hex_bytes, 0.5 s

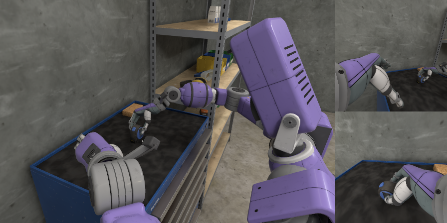R -117 496 827, -24 76 -60, -92 1 38, 29, tips 15 23 125, 21 68 126, 4 67 125, -12 66 122. L -127 326 440, 9 68 73, 83 35 -44, 96, tips 15 12 123, 21 -106 124, 4 -106 125, -13 -107 122. Camera 1497, 1 44 90, 100 -3 0

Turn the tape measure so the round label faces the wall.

8857C95E57B280585481280475D8048018A08017FF8A78007FF8BA803800800800800800800000800800800800800800800800800800800800
